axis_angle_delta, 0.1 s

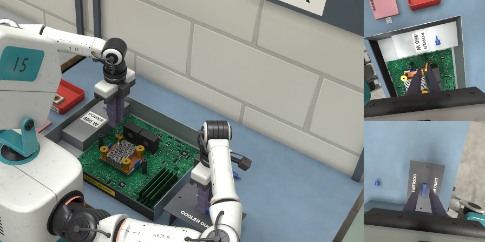R 378 -356 81, 0 0 -100, -100 -3 0, 35. L 472 43 86, 0 0 -100, 100 -3 0, 19. Base. Camera -529 -819 1265, 64 40 -66, 58 -81 7

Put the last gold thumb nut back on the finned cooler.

right position: 0.0 0.0 0.0
left position: 0.9 1.2 -1.0; rotation: 0.00 0.00 1.00 3.0; gripper: 2.8
base: 0.0 0.0 0.0
